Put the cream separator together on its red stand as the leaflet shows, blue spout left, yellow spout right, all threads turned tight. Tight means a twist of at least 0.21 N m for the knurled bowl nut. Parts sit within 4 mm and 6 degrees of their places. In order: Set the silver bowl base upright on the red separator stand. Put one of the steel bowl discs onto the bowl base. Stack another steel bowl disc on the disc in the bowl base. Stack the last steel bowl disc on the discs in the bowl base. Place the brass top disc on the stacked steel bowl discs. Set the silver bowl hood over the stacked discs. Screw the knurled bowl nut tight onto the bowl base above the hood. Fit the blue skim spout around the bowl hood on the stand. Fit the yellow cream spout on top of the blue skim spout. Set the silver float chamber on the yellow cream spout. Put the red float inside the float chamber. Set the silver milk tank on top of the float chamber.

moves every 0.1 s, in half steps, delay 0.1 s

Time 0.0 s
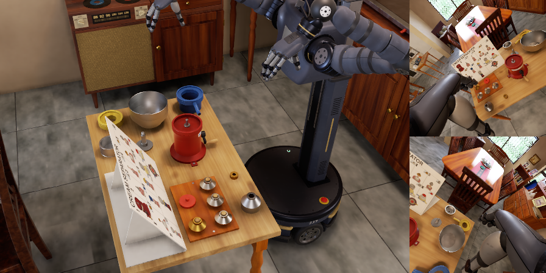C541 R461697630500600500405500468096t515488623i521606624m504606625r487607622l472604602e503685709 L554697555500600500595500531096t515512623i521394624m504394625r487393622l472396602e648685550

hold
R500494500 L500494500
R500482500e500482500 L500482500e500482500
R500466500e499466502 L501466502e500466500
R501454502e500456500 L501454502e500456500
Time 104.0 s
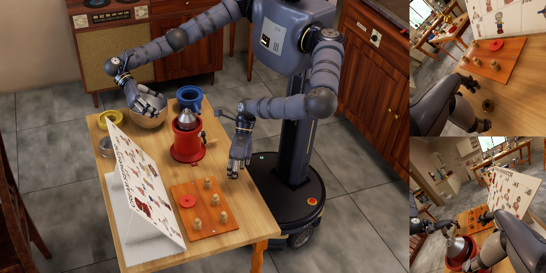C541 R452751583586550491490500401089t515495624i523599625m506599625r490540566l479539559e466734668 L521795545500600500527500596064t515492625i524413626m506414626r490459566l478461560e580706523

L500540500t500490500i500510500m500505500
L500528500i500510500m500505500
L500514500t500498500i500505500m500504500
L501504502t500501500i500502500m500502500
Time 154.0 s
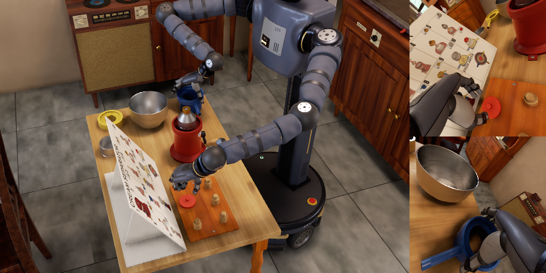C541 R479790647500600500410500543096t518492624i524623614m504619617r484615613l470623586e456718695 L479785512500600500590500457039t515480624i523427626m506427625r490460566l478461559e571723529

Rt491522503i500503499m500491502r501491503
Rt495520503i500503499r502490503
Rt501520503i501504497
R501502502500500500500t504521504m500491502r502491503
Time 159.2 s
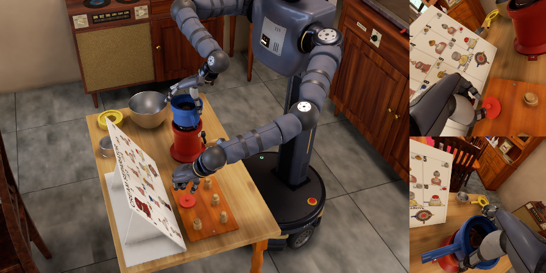C541 R479749576496600492409500542096t523496625i524627613m503619617r483616613l470623586e476690644 L479785512500600500590500457011t515471624i515435625m506456574r490460566l479461559e571722529

R499518502e494526502
R502512506e495516504
R505506509
R503502503504500499500
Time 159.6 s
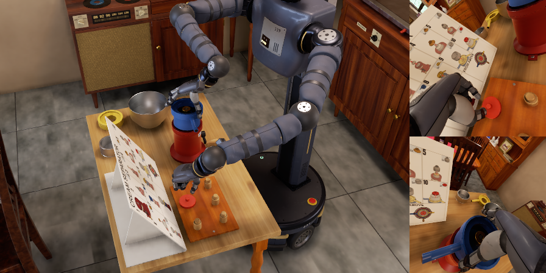C541 R479754577496600492409500542096t523496625i524627613m503619617r483616613l470623586e475695644 L479785512500600500590500457011t515471624i515435625m506456574r490460566l479461559e571722528

R499504498508500498500
R498508492511500495500
R496512489511500495500
R496514493507500496500
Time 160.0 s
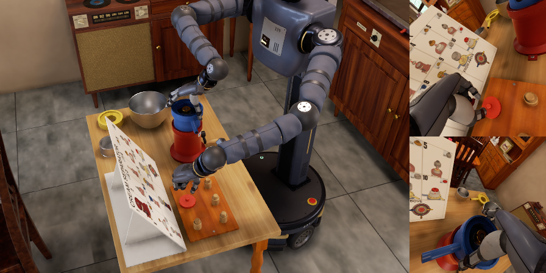C541 R479755576499600498409500542096t523496625i524628612m503619617r483616613l470623586e476696642 L479785512500600500590500457011t515471624i515435625m506456574r490460566l479461559e571722528

R499512496
R500506500
hold
hold
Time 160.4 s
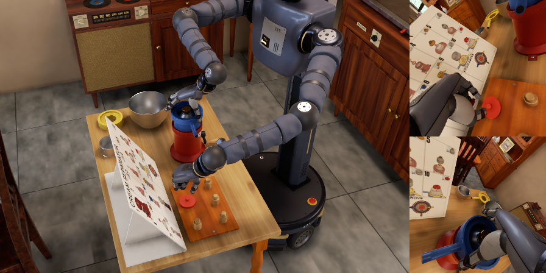C541 R479757576501600500409501542096t523496625i524628612m503619617r483616613l470623586e477698640 L479785512500600500590500457011t515471624i515435625m506456574r490460566l479461559e571722528

R498500501
R498502501t499512502i500503498m500493502r501494502
Rt500504501i500501499m500498501r501498501
Rt500499500m500501500r500501499l500501499
Rt499498499i500501499m500502498r500502498
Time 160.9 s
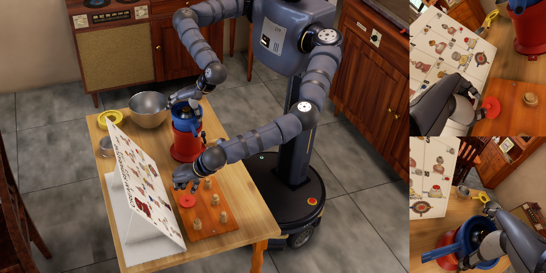C541 R479757576500600500409500542096t524496625i524629611m503619617r483616613l470623586e477698640 L479785512500600500590500457011t515471624i515435625m506456574r490460566l479461559e571722529

Rt499497498i500503498m500503497r500504497l500501499
Rt499495497i500504497m500504496r500505497
Rt497485492i499504494m500509492r502508495l500501499
Rt493476487i498504493m501508494r502508495
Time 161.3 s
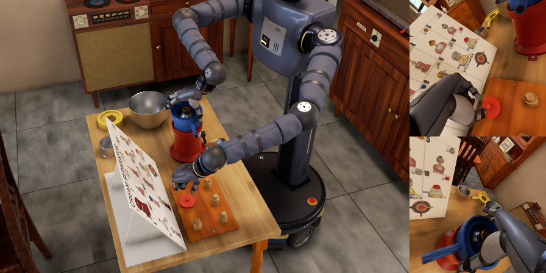C541 R479758576501600500409501542096t523491622i524632609m503624614r483621610l470624585e477698640 L479785512500600500590500457011t515471624i515435625m506456574r490460566l479461559e571722529

Rt493476486i498503495r503507496l500501499
Ri498498500r503505497
Rt498493494
Rt499497497i499496502
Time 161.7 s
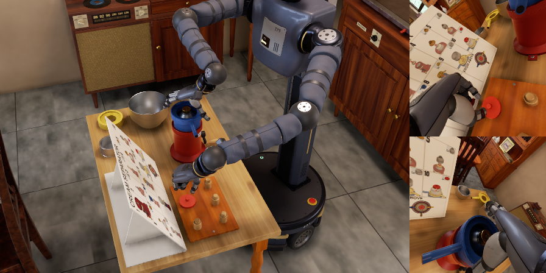C541 R479758576501600500409501542096t516466608i521633605m504630609r487630605l469625584e477698640 L479785512500600500590500457011t515471624i515435625m506456574r490460566l479461559e571722529

Ri500498501
hold
R500496500
R500486500
R497474503
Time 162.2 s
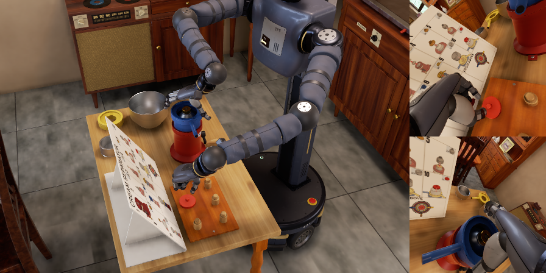C541 R479757576501600500409501542096t515464606i521630606m504630609r487631604l469625584e477698640 L479785512500600500590500457011t515471624i515435625m506456574r490460566l479461559e571722529

R479464515
R458462526500502500500e482460529
R431476542500504500500e477440542
R410496555500506500500e468456558
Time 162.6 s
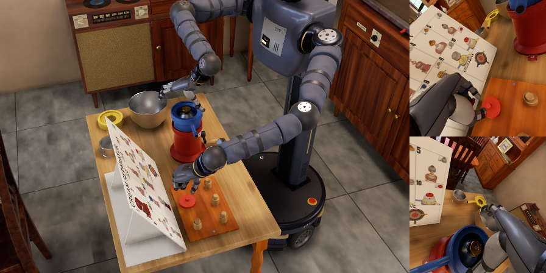C541 R472750579500600500410500543096t515464606i521630606m504630609r487631604l469625584e475693644 L479785512500600500590500457011t515471624i515435625m506456574r490460566l479461559e571722528

R401510560500506500500e462484562
R399516560500506500500
R401520560500506500500
R403524559500506500500
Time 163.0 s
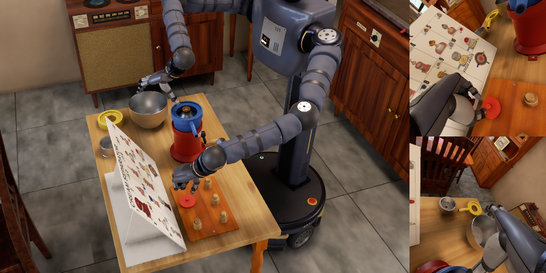C541 R450752593500600500412500547096t515464606i521630606m504630609r487631604l469625584e467687658 L479785512500600500590500457011t515471624i515435625m506456574r490460566l479461559e571722529

R405526558501506502500e476514551
R404530556501506502500e481514548
R406534556500506500500e483520541
R408538555500506500500e484530536
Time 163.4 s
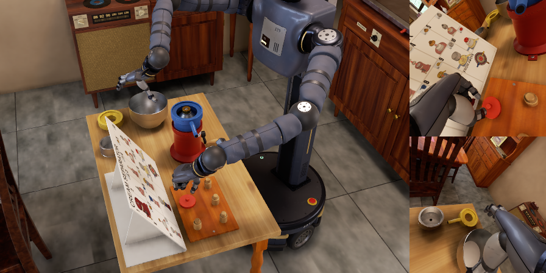C541 R428758605500600500414500551096t515464606i521630606m504630609r487631604l469625584e461691669 L479785512500600500590500457011t515471624i515435625m506456574r490460566l479461559e571722528

R410544555501506502500
R412552554501506502500
R417560550
R424568544498504501500
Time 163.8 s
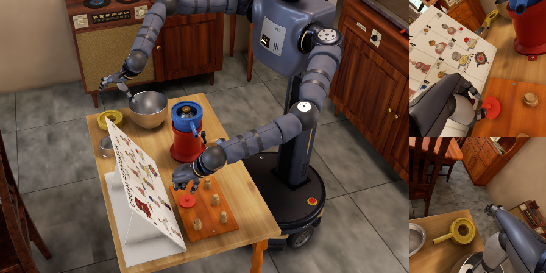C541 R408769618501600500416500555096t515464606i521630606m504630609r487631604l469625584e458699676 L479785512500600500590500457011t515471624i515435625m506456574r490460566l479461559e571722529

R440574535499506502500
R459572523501506502500
R480556510
R494536502e504518486
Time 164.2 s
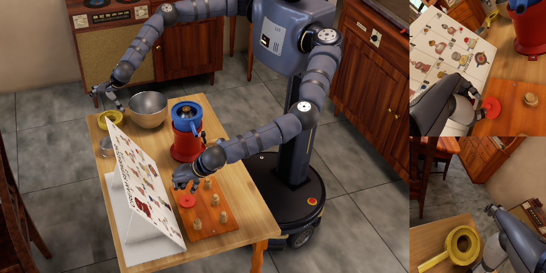C541 R396785625501600500418500558096t515464606i521630606m504630609r487631604l469625584e458710675 L479785512500600500590500457011t515471624i515435625m506456574r490460566l479461559e571722529

R500516500
hold
R502498499500502500500
hold
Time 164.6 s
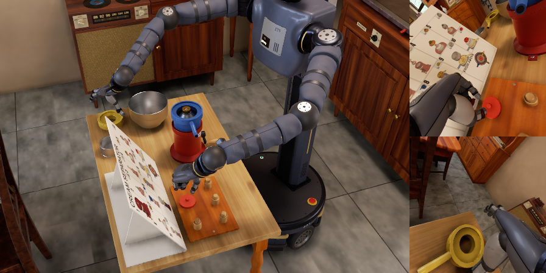C541 R396788625500600500418500558096t515464606i521630606m504630609r487631604l469625584e459712674 L479785512500600500590500457011t515471624i515435625m506456574r490460566l479461559e571722528

R500500500
R500502500t500503504i500495504m500495504r500496504l501496505
R500508500t500511509i500487510m500487510r500488510l502490511
R500516500t500511509i500488510m500487510l502489511
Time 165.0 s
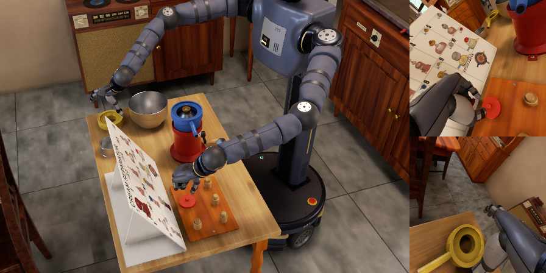C541 R396789625500600500419500558096t515465608i521628609m504628611r488629606l470623586e459712673 L479785512500600500590500457011t515471624i515435625m506456574r490460566l479461559e571722528

R500526500t500510507i500490508m500495504l501495505
R502534499t500506504i500496503m500496503r500495503l501497502
R500538500t500500501i500499500m500499501
R500538500t500499499i500497501m500496502
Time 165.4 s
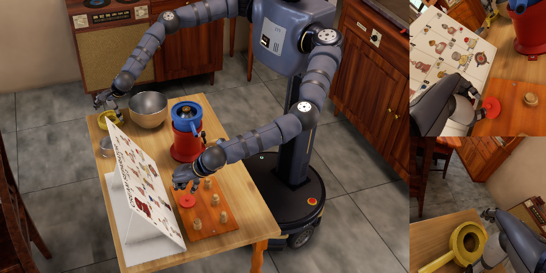C541 R396795625500600500419500558096t515477617i521616618m504618619r488618615l472614595e460716672 L479785512500600500590500457011t515471624i515435625m506456574r490460566l479461559e571722528

R500530500i500499501m500499501
R500520500t500502501
Rt500505502i500499501m500498501
Rt500500501i500501500m500500499
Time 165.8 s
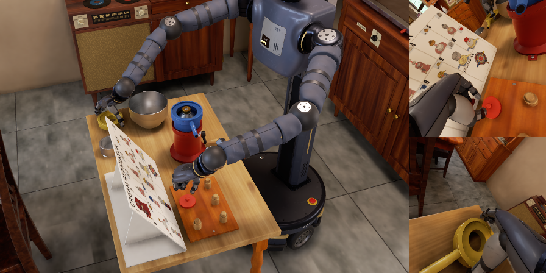C541 R396801625500600500419500558096t515477617i521615619m504616620r488616615l472613595e461721669 L479785512500600500590500457011t515471624i515435625m506456574r490460566l479461559e571722528

Rt499500500i500501500l500500501
Rt500499499m500501499
Rt496500500i500497502m500497503r499497502l495503498
Rt497507503i501493503m500492502r499493503l495501499
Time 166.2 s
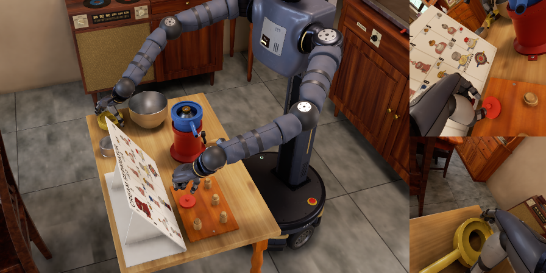C541 R396801625500600500419500558096t515478618i521616619m504616619r488616616l472613596e461721669 L479785512500600500590500457011t515471624i515435625m506456574r490460566l479461559e571722528

Rt500513506i502493503m499492502r498492503l495501499
Rt500506503i502492503m499492502r497492502l496501499
Rt501510504i501492503m499494502r498492502l497502498
Rt501514504i500492502m500494501r499492502l498502498
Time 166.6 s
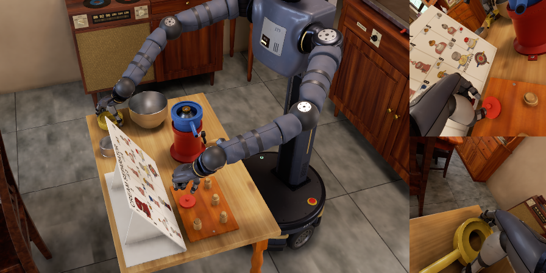C541 R396801625500600500419500558096t513487622i523607623m503607622r485607619l465615594e461721669 L479785512500600500590500457011t515471624i515435625m506456574r490460566l479461559e571722528

Rt500514504i500492502m500492501r500492502l499502498
Rt499515504i500492502r501492501l499502497
Rr501492501l499502497
Rr501492501l499503497
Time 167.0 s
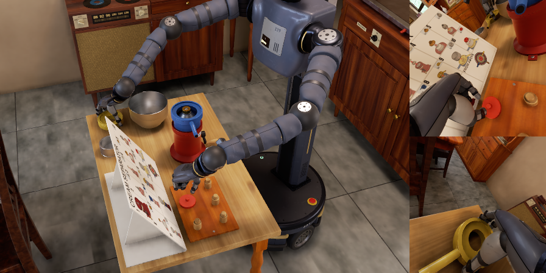C541 R396800625500600500419500558096t513489623i523603624m503605623r485598621l464618591e461721669 L479785512500600500590500457011t515471624i515435625m506456574r490460566l479461559e571722528

Rt498516504l498505495
Rt498517504r501493501
Rl499502497
R502502499
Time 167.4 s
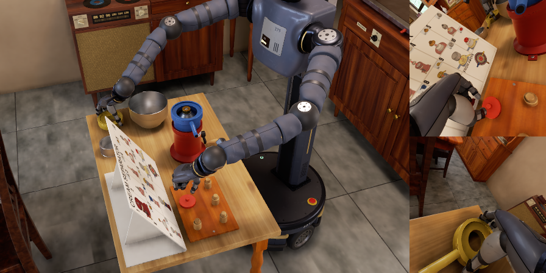C541 R396800625501600500419500559096t512488623i523602624m503605623r485597621l462622586e461720670 L479785512500600500590500457011t515471624i515435625m506456574r490460566l479461559e571722528

R502492499501496502500
R502478499501490502500
R500460500500480500500e486458536
R502446499498466501500
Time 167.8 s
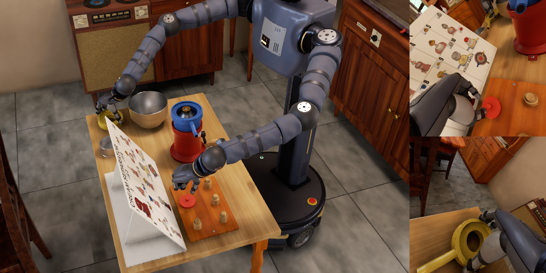C541 R396797624500600500416500554096t511491624i523601625m503603623r485595622l462623585e460719672 L479785512500600500590500457011t515471624i515435625m506456574r490460566l479461559e571722528

R506434498498454501500t499510502i500496501
R510428497500448500500r500499500
R513428494500448500500
R509456495498468499500
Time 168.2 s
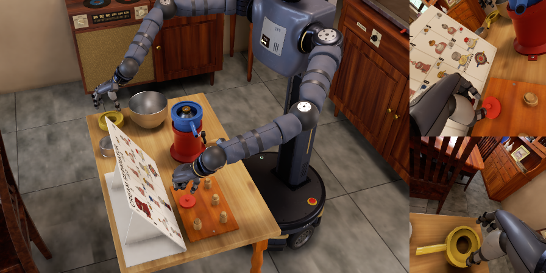C541 R398782624500600500402500521076t510506627i523595626m503598624r486590622l462623585e456707685 L479785512500600500590500457011t515471624i515435625m506456574r490460566l479461559e571722529

R504486499
R500500500500500500500
hold
hold
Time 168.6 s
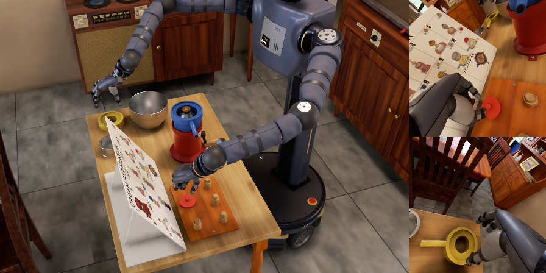C541 R398779623500600499401500512075t510506627i523595626m503598624r486590622l462623585e456703691 L479785512500600500590500457011t515471624i515435625m506456574r490460566l479461559e571722529

Rt502494499i498504499m501503501r502510500l502498503
Rt505479495i498514496m501511500r502517498l510486514
Rt505474492i498519493m501519494r502522494l510493508
Rt504472488i499522488m500520490r501526488l506502498
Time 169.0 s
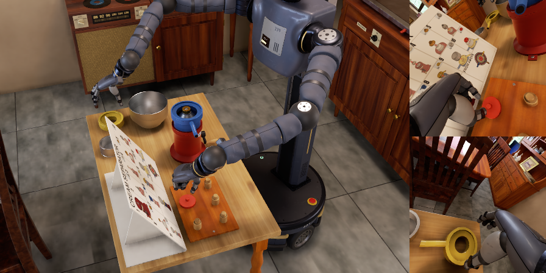C541 R398779623500600499401500512095t513495625i522604624m504605624r487603621l467616593e456703691 L479785512500600500590500457011t515471624i515435625m506456574r490460566l479461559e571722529

Rt502476486i500521486m500517488r500524485l500509490
Rt498483488i500513490
Rt499491492i500509493m500508494r500508493l499505494
Rm500506496
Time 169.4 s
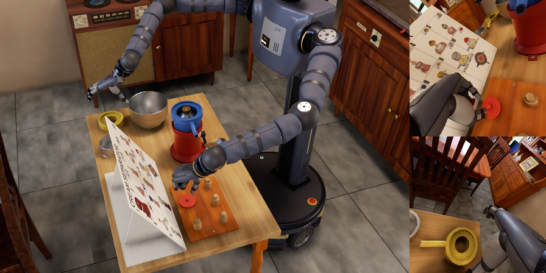C541 R398779623500600499401500512096t515466610i521626610m504625612r488629606l470622586e456703691 L479785512500600500590500457011t515471624i515435625m506456574r490460566l479461559e571722529

Rt501498498r500501499
Rt500501501i500498502m500499502r500498502l500499501
R500494500500502500500t500509507i500489509m500489509r500490509l502492509
R500490500500508500500t500512509i500487510m500488510r500488510l502491510
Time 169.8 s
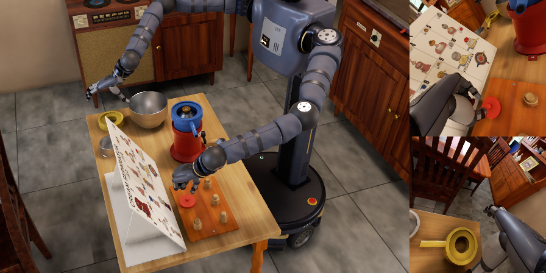C541 R398779623500600499401500512096t515465608i521628609m504629610r488630606l470624584e456703691 L479785512500600500590500457011t515471624i515435625m506456574r490460566l479461559e571722529

R496486499500516500500t500511508i500493505m500494504r500489509
R491488499500526500500i500497502m500497501
R491508499502536499500t500498499i500498501l501497503
R496538499502542499500t500495496i500497502m500497502
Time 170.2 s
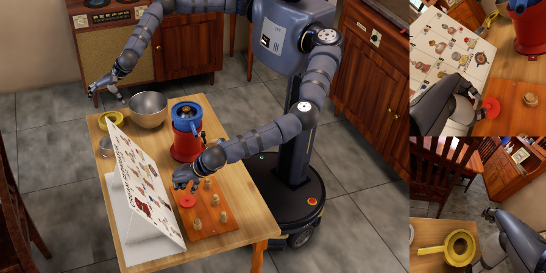C541 R397776623500600499404500528096t515477617i521618616m504619617r488617616l471616594e456703687 L479785512500600500590500457011t515471624i515435625m506456574r490460566l479461559e571722529

R498550501500540500500t500498498
R500546500500534500500t500503501m500498502
R500534500502524499500t500504503
R500520500502516501500t500504502i500499500
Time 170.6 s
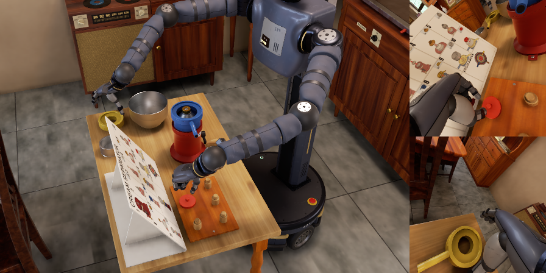C541 R397786623500600499416501554096t515476616i521615618m504616619r488617616l472613596e458711676 L479785512500600500590500457011t515471624i515435625m506456574r490460566l479461559e571722528

R501508502501508502500t500507503i500495502m500497501
R502502499t500500501i500501500m500500501
Rt500499500i500502500m500501500
R500500500
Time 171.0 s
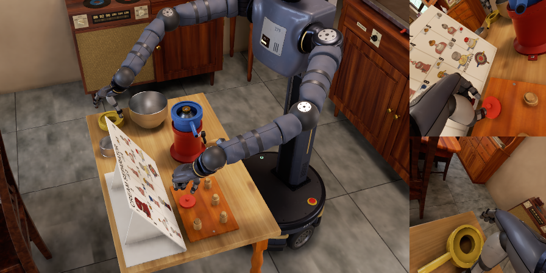C541 R397788623500600500419500558096t515479618i521614619m504615620r488617616l472613596e459713673 L479785512500600500590500457011t515471624i515435625m506456574r490460566l479461559e571722528

hold
R500510500
R500522500
R500536500e506516486
R500544500
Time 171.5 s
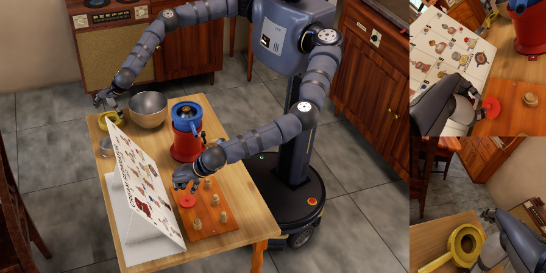C541 R397791623500600500418500558096t515478618i521616619m504616620r488617616l472613596e459715672 L479785512500600500590500457011t515471624i515435625m506456574r490460566l479461559e571722529

R500544500
R500536500
R500520500
hold
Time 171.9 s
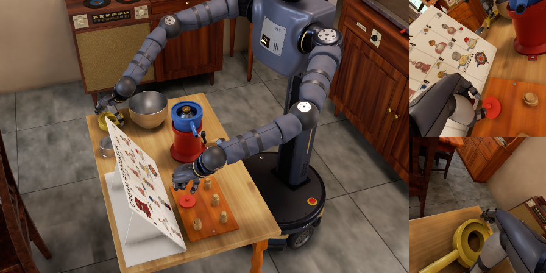C541 R396800623500600500418500558096t515478618i521616619m504616620r488617616l472613596e461720669 L479785512500600500590500457011t515471624i515435625m506456574r490460566l479461559e571722529

R500500500
hold
Rt497499500i501497502m500497503r499497502l496501499
Rt497505502i501493503m500492502r499492503l495501499
Rt498511505i501493503r498492503
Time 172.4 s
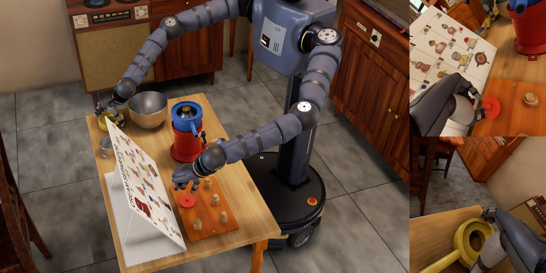C541 R396801623500600500418500558096t514478618i521615619m504616620r488616617l471613596e462721669 L479785512500600500590500457011t515471624i515435625m506456574r490460566l479461559e571722529

Rt499506503i502492503m499492502r497492503l496501499
Rt501507503i501492502m499492501r498492502
Rt502514504i501492502m499493501r499492502
Rt501514504i500492502m500492501r500492502
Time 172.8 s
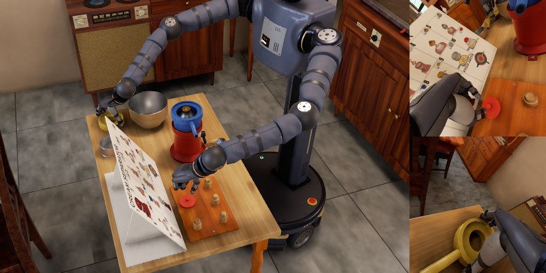C541 R396801623500600500418500558096t512486622i523605623m503606623r485606621l467611598e462721669 L479785512500600500590500457011t515471624i515435625m506456574r490460566l479461559e571722529

Rt500514504i500492502m500492501r501492501l499502498
Rt499515504r501492501
Rt499515503r501492501
Rt499515503r501492501l499502498
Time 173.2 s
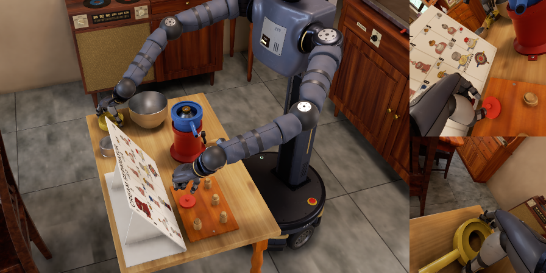C541 R396800623500600500418500558096t513488623i523602624m503604623r485597622l466610598e462721669 L479785512500600500590500457011t515471624i515435625m506456574r490460566l479461559e571722529

Rt499517504i499494501m500493500
Rt499519505m500494500r501494500
hold
R500496500500498500500
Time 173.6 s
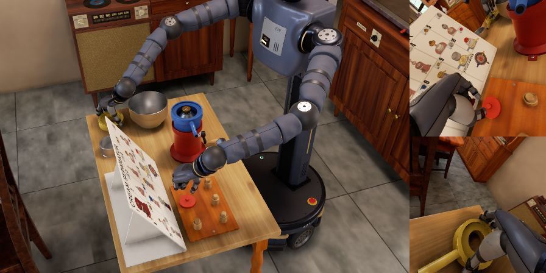C541 R396800623500600500418500558096t513487622i523601624m503604623r485596622l466610599e462720669 L479785512500600500590500457011t515471624i515435625m506456574r490460566l479461559e571722529

R500482500500496500500
R499464498501484502500
R502448499501470502500
R506438500500458500500e479442563
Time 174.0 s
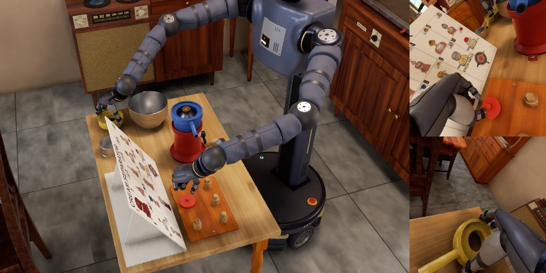C541 R396796623500600500415500553096t514489623i523602624m503604623r485596622l466610599e460717672 L479785512500600500590500457011t515471624i515435625m506456574r490460566l479461559e571722529

R508428498498450501500
R513426496498446501500
R517426493498446499500
R520428490498446499500
